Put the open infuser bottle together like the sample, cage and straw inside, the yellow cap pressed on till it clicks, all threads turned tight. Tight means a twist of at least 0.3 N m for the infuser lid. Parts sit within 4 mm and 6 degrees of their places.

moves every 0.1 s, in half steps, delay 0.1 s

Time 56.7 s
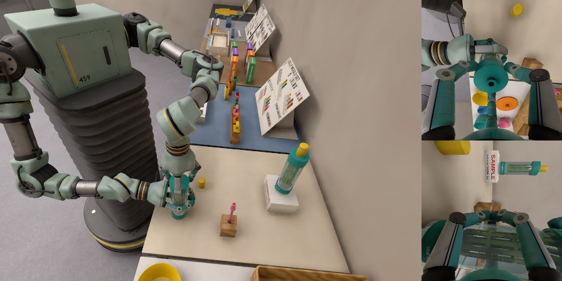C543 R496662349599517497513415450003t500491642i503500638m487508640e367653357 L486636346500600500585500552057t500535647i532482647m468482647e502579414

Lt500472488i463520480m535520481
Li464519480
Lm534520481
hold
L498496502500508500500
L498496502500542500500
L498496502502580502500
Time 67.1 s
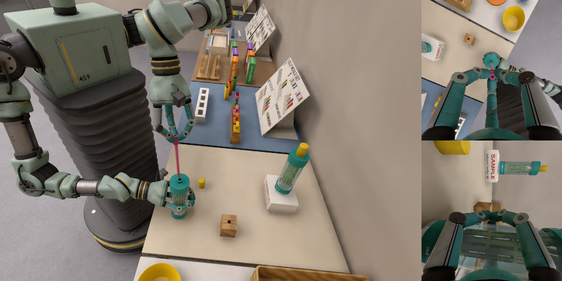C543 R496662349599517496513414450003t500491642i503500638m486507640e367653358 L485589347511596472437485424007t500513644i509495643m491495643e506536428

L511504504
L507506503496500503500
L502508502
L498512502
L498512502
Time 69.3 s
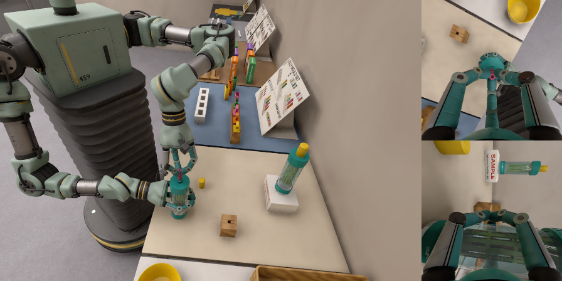C543 R496662349599517496513414450003t500491642i503500638m486507640e367653358 L486624347509595471437482424007t500513644i509495643m491495643e511559427

L498506500500500500500t500496498i496503497m504503497
Lt500501500i501500500m499500500
Lt500502500i501499500m498499500
L498500502
hold
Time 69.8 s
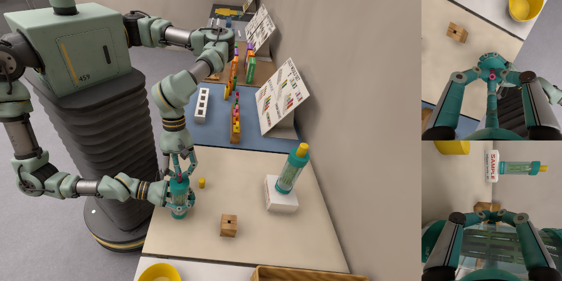C543 R496662349599516497513414450003t500491642i503500638m486507640e367653358 L486627347509595471437482424010t500515644i511494644m490494643e511561427

hold
hold
L501468508500498500500t500509501i510494501m491495502
L507442517500496500500t500514502i516491502m487492503
L525432548500492498500m488493503
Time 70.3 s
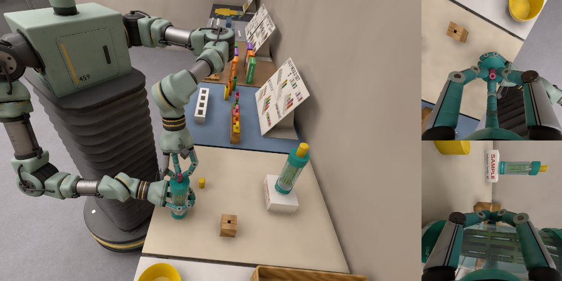C543 R496662349599517497513414450003t500491642i503500638m486507640e367653358 L486625347509595471438482424021t500520645i516491644m485492644e511561427

L542454582500488498500t500507501i507496502m492495502e535478577
L556494603500486498500
L559532605498486498500i501500501
L550570592498486498500
L539596576499486496500m499499500
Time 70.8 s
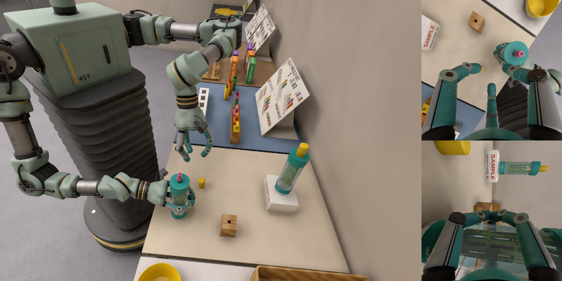C543 R496662349599517497513414450003t500491642i503500638m486507640e367653358 L496621364513595471444482419044t500530646i526485647m475485647e518557442

L527614556499486496500
L520622543499486496500
L514626530497486496500
L508624521497486496500
L502610512497488496500
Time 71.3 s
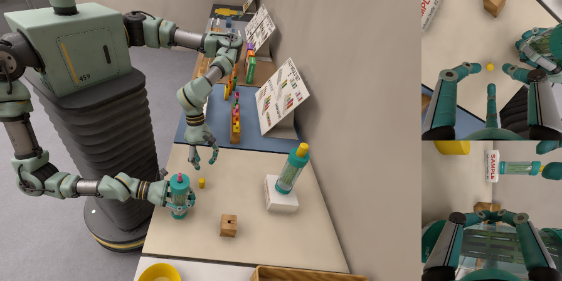C543 R496662349599517496513414450003t500491642i503500638m486507640e367653358 L503647375518594471453482414045t500530646i526485647m474485647e522572453

L499588506498490498500
L498554502
hold
hold
hold
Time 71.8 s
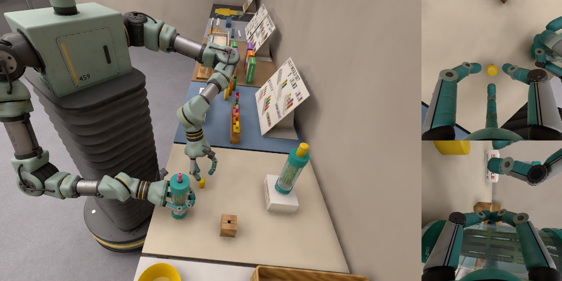C543 R496662349599517496513414450003t500491642i503500638m486507640e367653358 L503662376520594471458482411045t500530646i526485647m474485647e520585453

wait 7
L498498500
hold
hold
L496512501t500498500i496502499m504502499
L498528500t500489497i486508495m514508495
L498546500t500496499i495503498m505503498
L498550500t500489496i486508494m513508494
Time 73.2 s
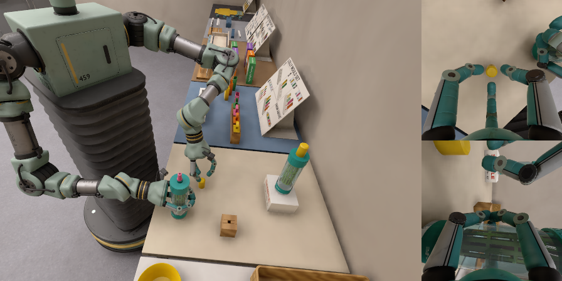C543 R496662349599517496513414450003t500491642i503500638m486507640e367653358 L503665376520594471458482411029t500524645i519489644m481489644e520586453

L498546500t500504502i506496503m494497503
L498536500
L498522500
L496512501t500497501i498501501m502501501
L498504502t500488500i490506500m510506500
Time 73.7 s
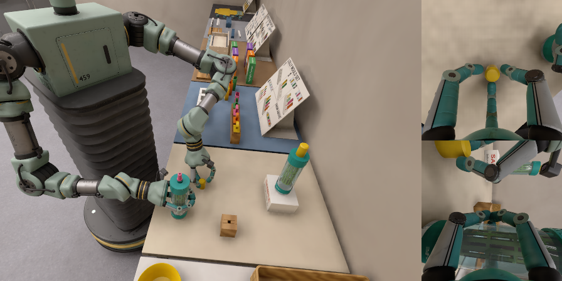C543 R496662349599517496513414450003t500491642i503500638m486507640e367653358 L503674376520594471458482411037t500527647i523487647m478487647e518593452

Lt500487500i489506500m511506500
Lt500494498i493504497m507504497
Lt500485491i480511487m519511487
Lt500476483i469518475m530518475
Lt500474483i468519474m532518474
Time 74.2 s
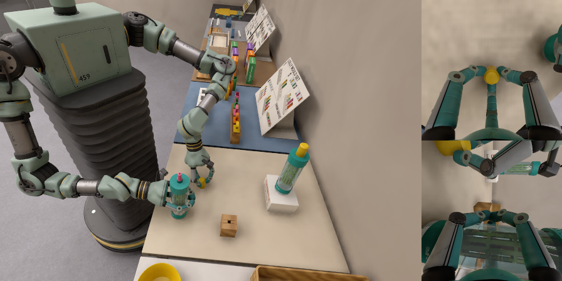C543 R496662349599517496513414450003t500491642i503500638m486507640e367653358 L503674376520594471458482411021t500518646i516490646m484491646e518593452

L498498500
L498492500i470519476
L498466500
L498434498502502500500
L495398495504506501500
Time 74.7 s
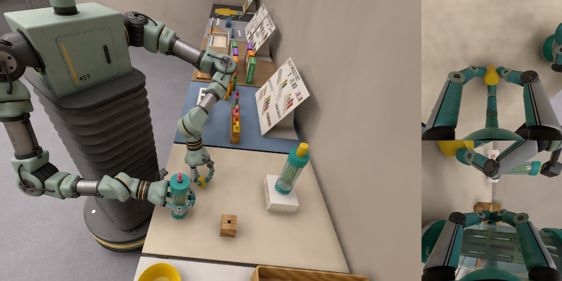C543 R496662349599517496513414450003t500491642i503500638m486507640e367653358 L503672376520594471458482411020t500518645i515490645m484491646e518593453

L492378491504510501500
L489366486504510501500
L486364482504510501500
L481366473507510503500
L475368466505512503500
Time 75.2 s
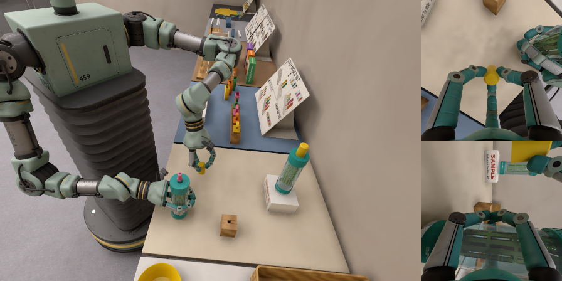C543 R496662349599517496513414450003t500491642i503500638m486507640e367653358 L502646373518595473452484414020t500518645i515490645m484491646e521576451

L469372457505512503500
L466376449505510503500
L460384438505510503500
L454394429505510503500
L445414417505510503500t500476485i470520475m532517474
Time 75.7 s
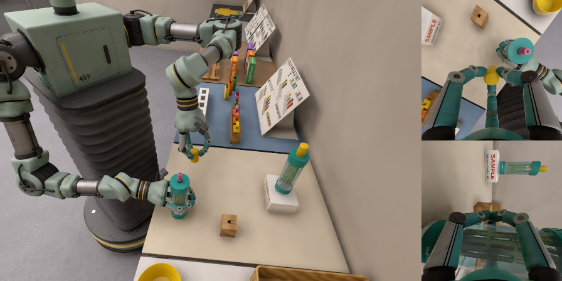C543 R496662349599517496513414450003t500491642i503500638m486507640e367653358 L495619363513596475445486417020t500518645i515490645m484491646e518557442

L442436411504510501500
L451480424504510501500
L465516446502508502500
L481528473
hold
